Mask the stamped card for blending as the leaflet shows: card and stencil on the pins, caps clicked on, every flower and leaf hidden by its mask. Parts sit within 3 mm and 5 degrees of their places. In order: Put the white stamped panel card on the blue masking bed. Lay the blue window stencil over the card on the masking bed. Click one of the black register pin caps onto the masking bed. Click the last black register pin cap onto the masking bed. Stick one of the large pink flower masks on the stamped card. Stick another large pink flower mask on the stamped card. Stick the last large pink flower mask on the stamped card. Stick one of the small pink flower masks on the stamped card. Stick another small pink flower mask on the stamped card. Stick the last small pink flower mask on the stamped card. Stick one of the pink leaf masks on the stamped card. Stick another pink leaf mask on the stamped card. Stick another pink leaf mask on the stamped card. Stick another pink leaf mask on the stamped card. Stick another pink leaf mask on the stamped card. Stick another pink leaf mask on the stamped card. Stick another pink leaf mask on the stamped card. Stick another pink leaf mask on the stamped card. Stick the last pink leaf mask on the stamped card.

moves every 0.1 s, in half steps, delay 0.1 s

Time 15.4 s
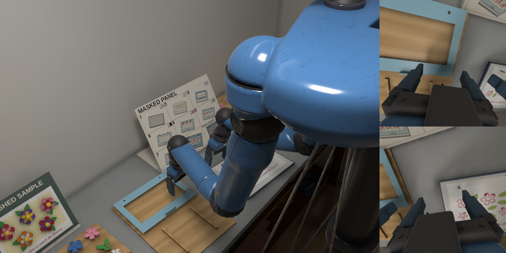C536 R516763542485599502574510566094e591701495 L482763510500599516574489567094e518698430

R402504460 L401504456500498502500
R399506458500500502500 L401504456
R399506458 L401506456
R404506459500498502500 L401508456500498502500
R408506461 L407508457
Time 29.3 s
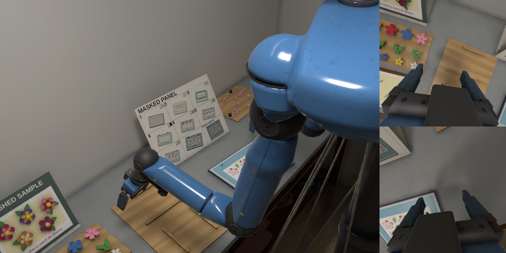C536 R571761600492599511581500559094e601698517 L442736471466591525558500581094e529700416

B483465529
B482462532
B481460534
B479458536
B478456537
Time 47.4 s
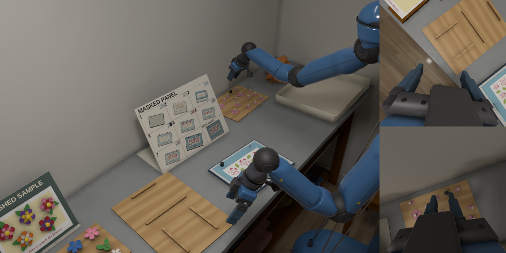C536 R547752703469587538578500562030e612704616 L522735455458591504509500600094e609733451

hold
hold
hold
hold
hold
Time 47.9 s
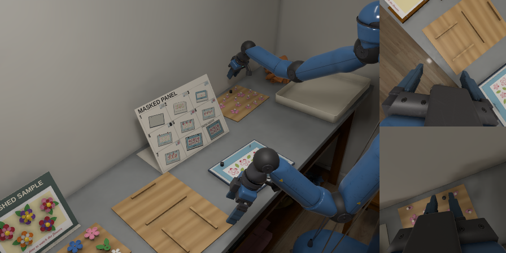C536 R547752706469587540579500561030e612701618 L522736454458591504508500600094e609733451

hold
R498500500
hold
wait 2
R502504500e500506500 L500504500e500506500
R502516500e500518500 L500518500e500518500
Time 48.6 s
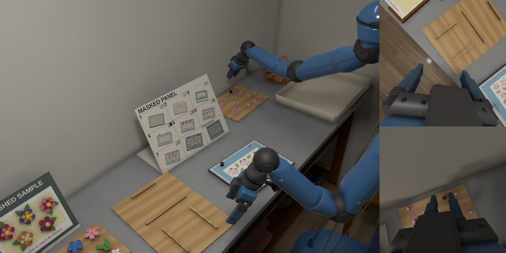C536 R547752706469587540579500561030e611701618 L522736454458591504508500600094e609733451

R500534500e500532500 L500534500e500532500
R500546500e500540500 L500544500e504542500
R500548500e500540500 L500548500e506544500
R500542500e500540500 L500544500e502540500
R500534500e500540500 L502536500e498540500
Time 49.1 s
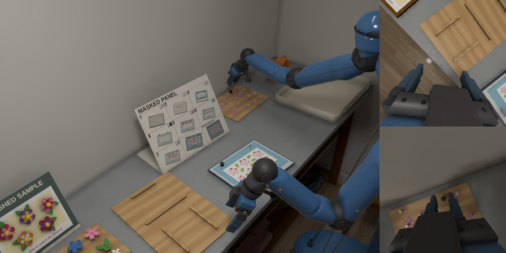C536 R547762706469587540579500561030e612709618 L522745455458591504508500600094e610742451

R500524498e500538500 L502522498e492536500
L500508498
hold
hold
hold
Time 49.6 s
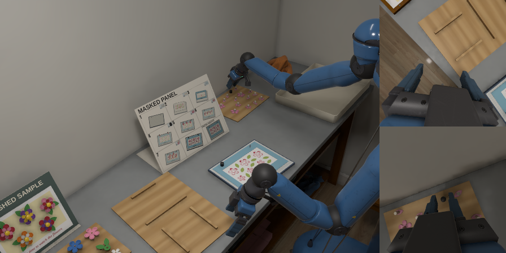C536 R547767706469587540579500561030e612717618 L522751454458591504508500600094e609748451

hold
R498516500
R496530500
R496534500
R498528500
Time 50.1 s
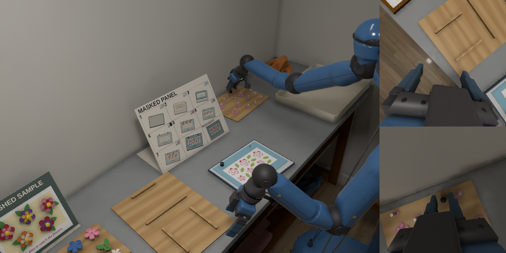C536 R546770706469587540579500561030e611716618 L522751454458591504508500600094e609748451

R500514500
hold
hold
R502500498500498500470
hold
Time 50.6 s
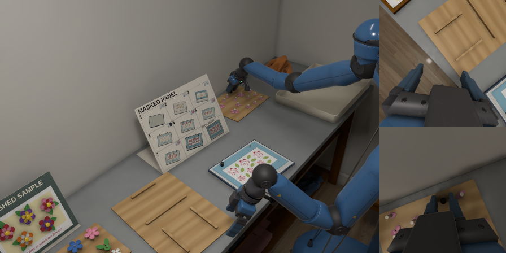C536 R546774706469587540579500561030e611715618 L522751454458591504508500600094e609748451

R500500500
hold
hold
hold
hold
hold
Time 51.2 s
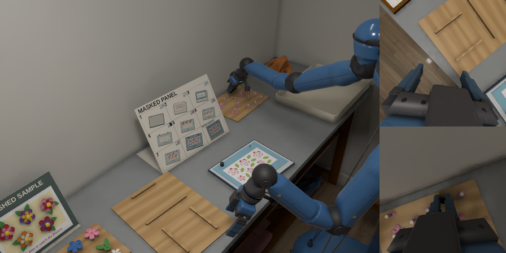C536 R546774706469587539579500562015e611715618 L522751454458591504508500600094e609748451

R500480500
R502462496
R503454474500498500500
R503456446500496500500
R505470420500492500500
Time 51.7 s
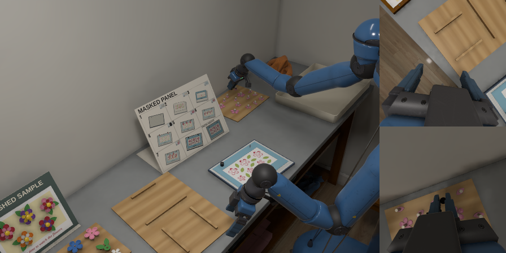C536 R546766702468586539578500563015e612719616 L522751454458591504508500600094e609748451

R506488403498490498500
R506496397498490498500
R508496399500490500500
R508498397500488500500
R506498397498488500500
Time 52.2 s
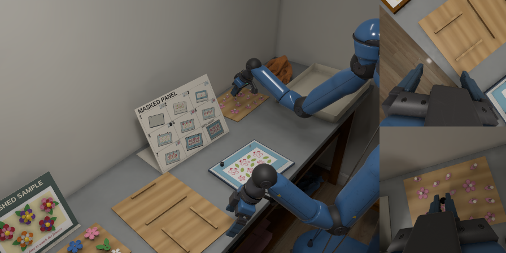C536 R549763676465586537572500569015e619736599 L522751454458591504508500600094e609748451

R506498397498490500500
R506500397500490500500
R506502395500488498500
R506502395498488498500
R506502397498490500500
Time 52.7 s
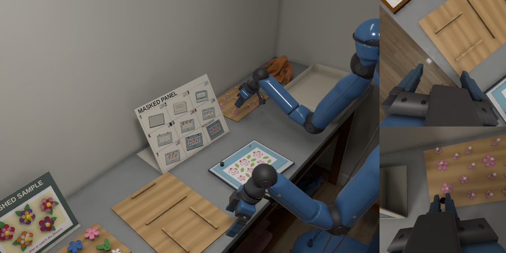C536 R551762647462587533564499576015e627746583 L522751454458591504508500600094e609748451

R506502397500490500500
R506504397500488500500
R506504397498488500500
R506504397498488500500
R508506397500490500500
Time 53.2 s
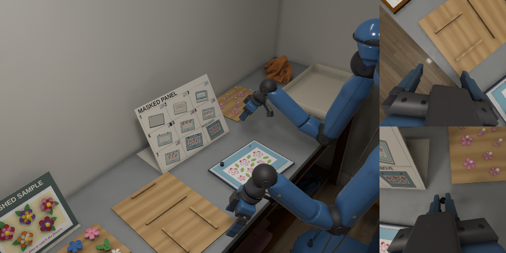C536 R553763619459587528556500583015e636752569 L522751454458591504508500600094e609748451

R508508397500490500500
R506506397498488500500
R504506400498488500500
R505508406500490500500
R506506426500492500500
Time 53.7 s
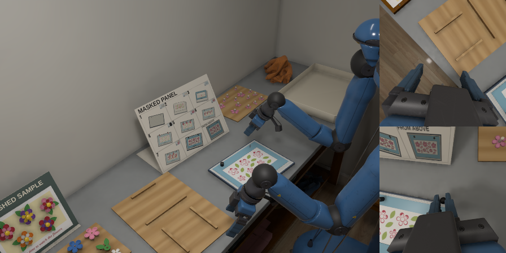C536 R556764591456587524548499588015e647754560 L522751454458591504508500600094e609748451

R503504450498494500500
R501502476
hold
hold
R500500500
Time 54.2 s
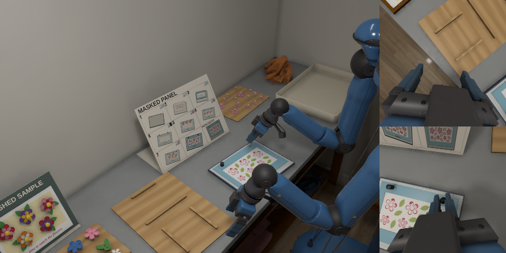C536 R556765582455587522545500589015e651754558 L522751454458591504508500600094e609748451

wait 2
R500510500
R500522500
R500522500
R500518500
R500514500
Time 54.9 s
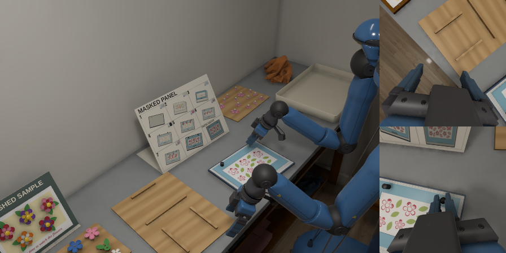C536 R556769582455587522545500589015e653754558 L522751454458591504508500600094e609748451

R500510500
R500506500
hold
hold
hold
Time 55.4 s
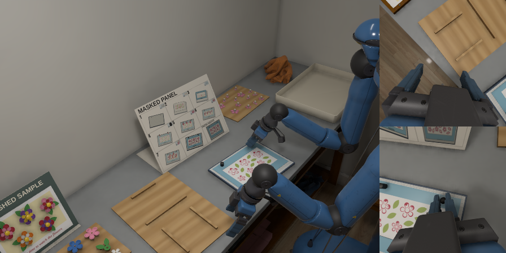C536 R556771582455587522545500589015e654754558 L522751454458591504508500600094e609748451

R500506500
R500512500
R500514500
R500516500
R500516500
hold
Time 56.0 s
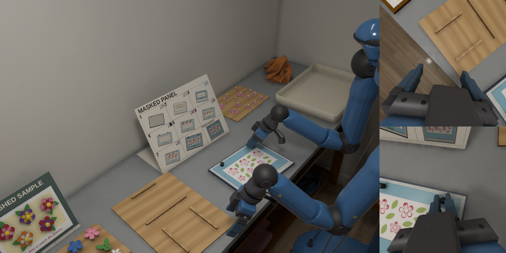C536 R556772582454586523545500589015e655754558 L523751454458591504508500600094e609748451

R500510500
R500504500 L498500502
R498500500
R498496500
R500494500
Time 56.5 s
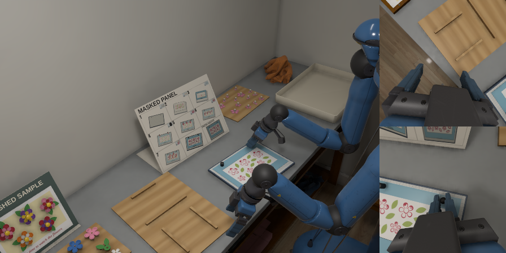C536 R556772582455587523545500589015e655754558 L522751454458591504508500600094e609748451

hold
R500494500
hold
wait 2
R500498500
R500500500500500500511
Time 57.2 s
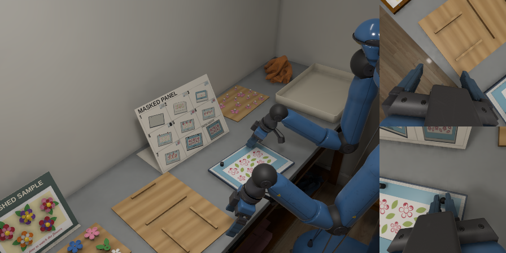C536 R556772582456587522545500589015e654754558 L522751454458591504508500600094e609748451

R502500500
hold
hold
hold
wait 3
R502500498
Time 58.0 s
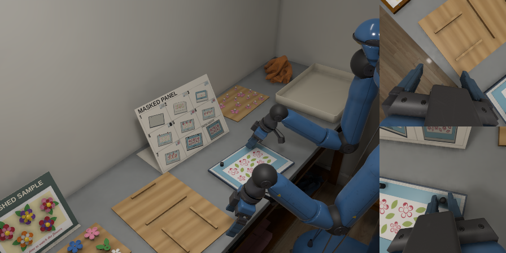C536 R556772582456587522545500589026e654754558 L522751454458591504508500600094e609748451

hold
hold
hold
R500480500
R500462506500500500496
R502456530500502500500
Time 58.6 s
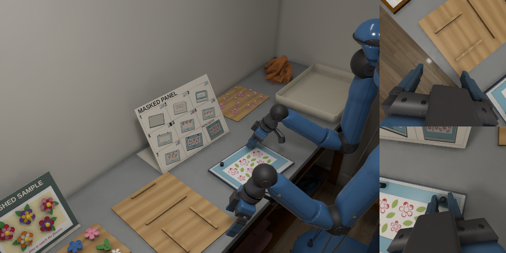C536 R556771581455587522545500589026e654754558 L522751454458591504508500600094e609748451

R503458558500506498500
R505472582498508496500
R504488600498510496500
R504498606498510496500
R504498606498510496500
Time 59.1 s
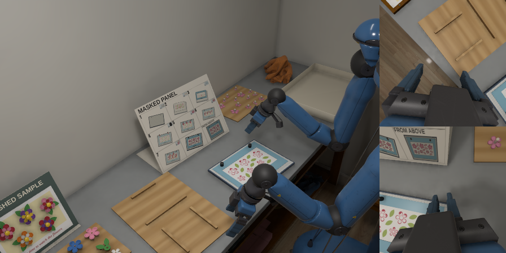C536 R557762599458588523550500587022e644754562 L522751454458591504508500600094e609748451

R506498604498510496500
R506500604500510496500
R506502604500510496500
R504502606498508496500
R504502606498510496500
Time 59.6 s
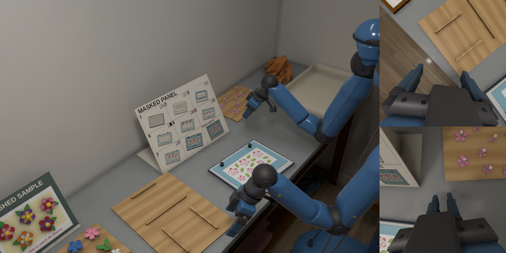C536 R558762628464590525557501582022e634751573 L522751454458591504508500600094e609748451

R506504604498510496500
R506506604500510496500
R506504604500510496500
R504504604498510496500
R504506604498510498500
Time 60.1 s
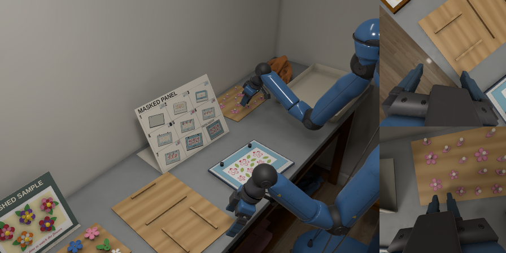C536 R559764657470592525564500577022e626744589 L522751454458591504508500600094e609748451

R504508604498508498500
R504510602498508496500
R504510600500510496500
R504510596500510496500
R502506576500508498500
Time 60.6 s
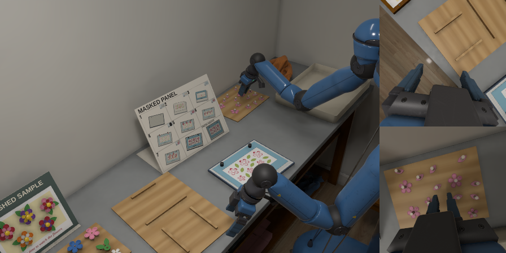C536 R560766686475594525571500571022e619730608 L522751454458591504508500600094e609748451

R501504550500504500500
R499502524500502500500
hold
hold
hold
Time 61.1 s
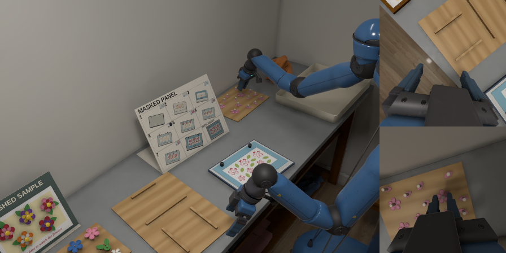C536 R560767699477594525573500568022e617721617 L522751454458591504508500600094e609748451

hold
hold
hold
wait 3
R498516502
R496530502
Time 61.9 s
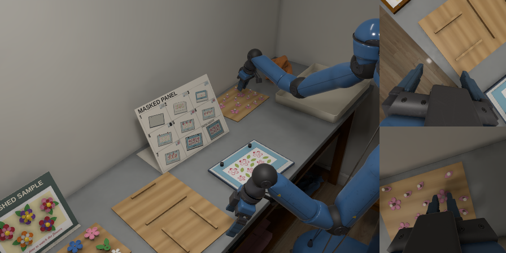C536 R560768698477594525573500568022e617721617 L522751454458591504508500600094e609748451

R498532500
R500526500
R500516498
hold
R502500500
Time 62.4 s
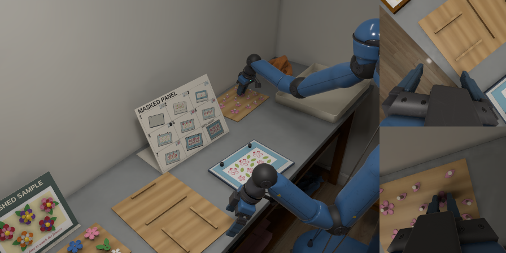C536 R560775699477594525573500568022e617721617 L522751454458591504508500600094e609748451

R502500500500500500478
R500500500
hold
hold
hold
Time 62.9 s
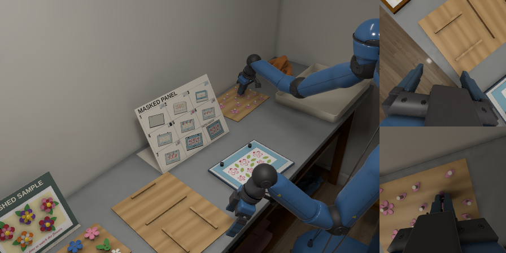C536 R560775699477594525573500568009e617721617 L522751454458591504508500600094e609748451

hold
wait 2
R500480500
R500462494
R496454470500496500500
R491456440500490500500
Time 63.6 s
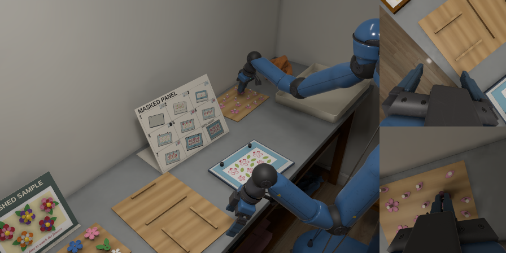C536 R560771698477594525573500568009e617721616 L522751454458591504508500600094e609748451

R483470415500486500500
R480488399498482500500
R480496391498482500500
R480496391500482500500
R480498391500482498500
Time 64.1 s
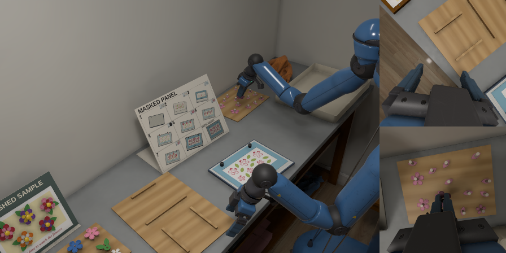C536 R555764672473594522563500578009e619734603 L522751454458591504508500600094e609748451

R480498391498480498500
R480498391498480500500
R480498391498482500500
R480498391498482500500
R480500391500482500500
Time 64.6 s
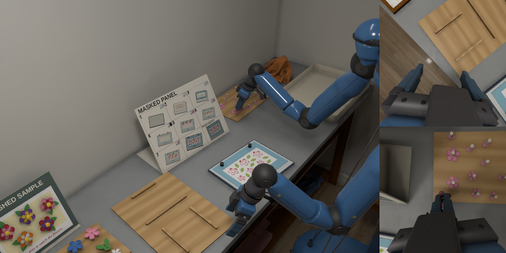C536 R550763642470594517548500588009e622743587 L522751454458591504508500600094e609748451

R480500391500482500500
R480500391498482500500
R480502391498480500500
R480502393500480500500
R480502393500482500500
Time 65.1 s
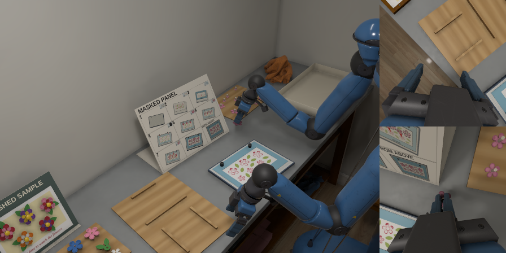C536 R545763612468594511532499595009e625748574 L522751454458591504508500600094e609748451

R480502393498482500500
R482502391498482500500
R482502393498482500500
R482504393498482500500
R482504393500482500500
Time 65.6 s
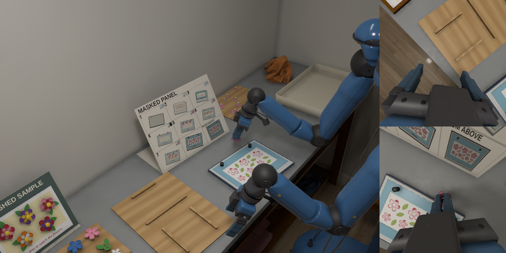C536 R540764582466594506516500599009e627750565 L522751454458591504508500600094e609748451

R480504393500482500500
R480506393498482500500
R482506393498482500500
R484504399498482500500
R485502421498486500500
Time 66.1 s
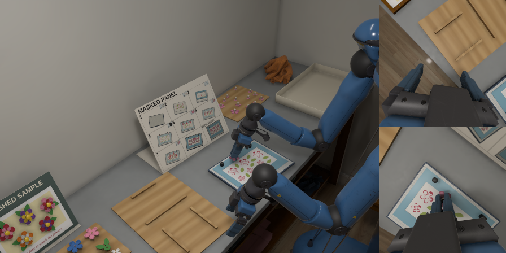C536 R535765552466594500499500600009e625749557 L522751454458591504508500600094e609748451

R489502447500490500500
R495502474
R500500492
hold
hold
hold
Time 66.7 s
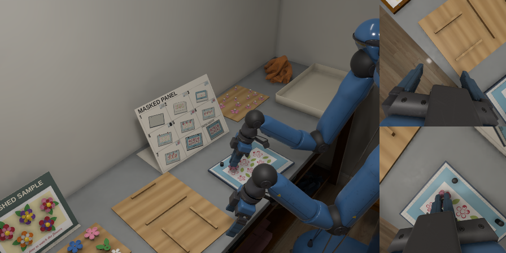C536 R534766542466594498493500600009e623748553 L522751454458591504508500600094e609748451

R500514500
R500528500500498500500
R500530500
R500524500
R500516500
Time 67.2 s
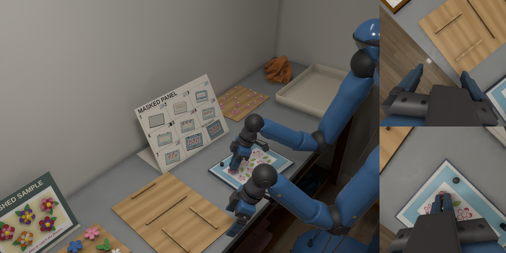C536 R534771542466594497492500600009e625749554 L522751454458591504508500600094e609748451

R500512500500500502510
R500506500500500502507
hold
hold
hold
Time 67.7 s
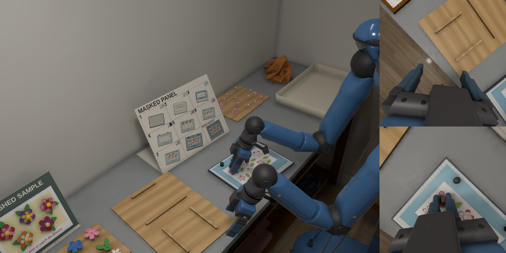C536 R534773542465594497492500600019e627750554 L522751454458591504508500600094e609748451

hold
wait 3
R500496500 L500496500
R500482500e498482500 L500482500e500484500
R500464500e498464500 L500464500e500466500
R502454500e498456500 L500452500e498456500
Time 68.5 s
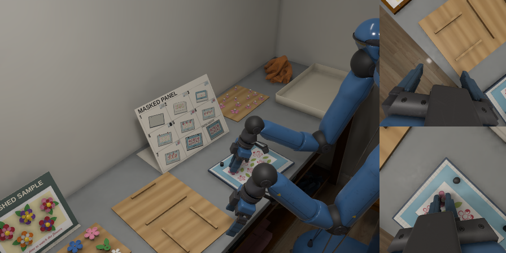C536 R534773542466594497492500600016e626748554 L522750454458591504508500600094e609747451

R502450500e496458500 L502450500e496456500
R500452500e496458500 L502452500e496458500
R500462500e500460500 L500462500e502460500
R500478500e504468502 L500480500e508468500
hold
